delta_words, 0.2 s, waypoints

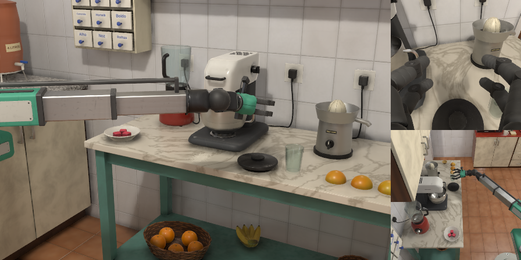R 226 431 1568, 62 28 73, 76 0 -65, 69, tips 19 -42 146, 18 43 147, -18 43 146, -18 -43 146. Camera 658, 0 31 95, 100 0 0

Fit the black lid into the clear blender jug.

R down 24 tipaway 1 tipright 1 open 1t500500500i500500500r500500500
